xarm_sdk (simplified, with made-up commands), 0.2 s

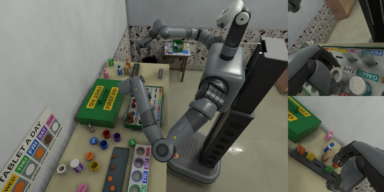R 560 -201 195, 0 0 -100, 95 30 0, 44, tips 17 17 123, 26 76 124, 6 77 124, -13 40 66. L 416 152 78, 2 0 -100, 41 91 0, 35, tips 17 -20 123, 26 -71 124, 6 -71 125, -14 -42 56. Base. Camera 147 749 833, 28 -63 -73, -92 -39 -2
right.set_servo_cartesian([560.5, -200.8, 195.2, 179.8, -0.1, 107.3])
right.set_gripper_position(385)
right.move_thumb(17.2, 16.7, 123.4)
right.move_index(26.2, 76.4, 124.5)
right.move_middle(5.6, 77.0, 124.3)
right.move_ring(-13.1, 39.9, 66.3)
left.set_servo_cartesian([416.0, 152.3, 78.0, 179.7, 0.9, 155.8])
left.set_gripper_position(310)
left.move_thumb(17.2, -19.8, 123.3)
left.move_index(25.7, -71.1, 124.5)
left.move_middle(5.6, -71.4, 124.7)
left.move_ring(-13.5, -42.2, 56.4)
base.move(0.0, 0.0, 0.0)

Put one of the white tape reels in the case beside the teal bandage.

right.set_servo_cartesian([560.2, -200.6, 195.4, 179.8, -0.1, 107.3])
right.set_gripper_position(382)
right.move_thumb(17.3, 16.6, 123.4)
right.move_index(26.5, 76.4, 124.4)
right.move_middle(5.6, 77.1, 124.2)
right.move_ring(-13.3, 40.0, 65.9)
left.set_servo_cartesian([416.2, 152.6, 63.7, 179.7, 1.0, 155.8])
left.set_gripper_position(177)
left.move_thumb(18.1, -29.3, 121.7)
left.move_index(25.7, -66.3, 123.7)
left.move_middle(5.6, -65.8, 123.3)
left.move_ring(-13.4, -42.3, 56.3)
